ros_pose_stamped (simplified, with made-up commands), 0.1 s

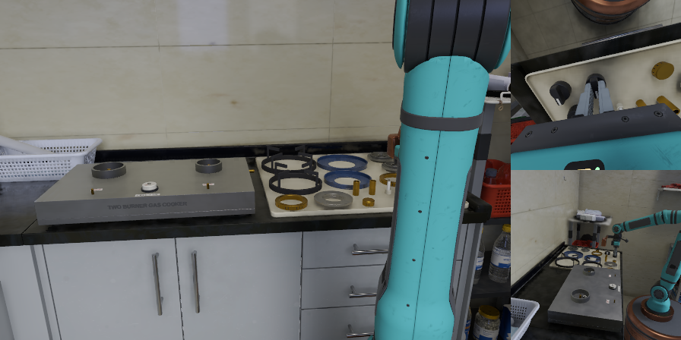R 449 -195 34, 0 0 -100, 1 100 0, 11. Camera -461 302 402, 95 -9 -30, -10 -99 -2
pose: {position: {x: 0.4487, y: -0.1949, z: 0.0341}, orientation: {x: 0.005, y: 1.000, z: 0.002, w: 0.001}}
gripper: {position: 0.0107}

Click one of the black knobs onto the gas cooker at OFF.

pose: {position: {x: 0.4488, y: -0.1935, z: 0.0396}, orientation: {x: 0.005, y: 1.000, z: 0.001, w: 0.002}}
gripper: {position: 0.0002}
